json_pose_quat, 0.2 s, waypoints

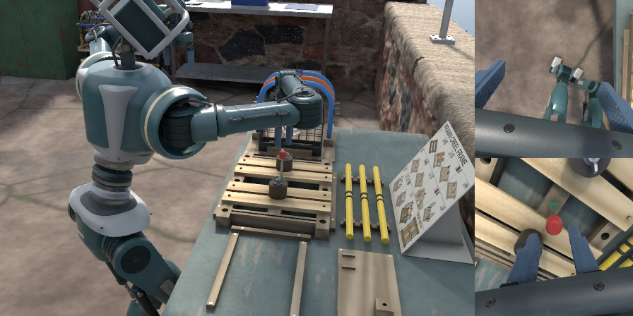R 496 -123 193, 0 0 -100, 100 -4 0, 34. L 400 362 359, 0 -1 -100, 26 -97 1, 110. Base. Camera -522 -1184 826, 56 71 -43, 79 -61 2
{"right": {"position": [0.496, -0.123, 0.193], "rotation": [0.001, 0.721, 0.693, 0.001], "gripper": 0.034}, "left": {"position": [0.400, 0.362, 0.359], "rotation": [0.003, 0.991, 0.132, -0.001], "gripper": 0.110}, "base": [0.000, 0.000, 0.000]}

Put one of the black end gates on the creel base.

{"right": {"position": [0.496, -0.123, 0.192], "rotation": [0.001, 0.721, 0.693, 0.000]}, "left": {"position": [0.400, 0.363, 0.359]}, "base": [0.003, 0.007, -0.030]}
